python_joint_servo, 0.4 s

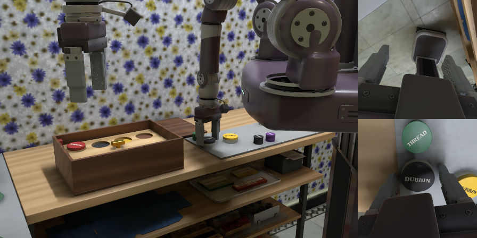R joints 45 29 75 73 1 4 -9, 256 -381 30, -1 1 -100, -60 -80 0, 72. L joints 4 22 4 107 0 46 -4, 441 215 339, 0 0 -100, 0 -100 0, 94. Torso joints 789. Camera 176 853 484, 14 -95 -29, -99 -14 -1
right.servo_j([0.777, 0.499, 1.301, 1.276, 0.024, 0.074, -0.158])
right.gripper.move(0.072)
left.servo_j([0.071, 0.387, 0.076, 1.875, -0.001, 0.804, -0.070])
left.gripper.move(0.094)
torso.move(0.789)

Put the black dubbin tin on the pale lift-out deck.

right.servo_j([0.778, 0.499, 1.301, 1.275, 0.022, 0.074, -0.156])
right.gripper.move(0.041)
left.servo_j([0.071, 0.388, 0.077, 1.874, -0.001, 0.803, -0.070])
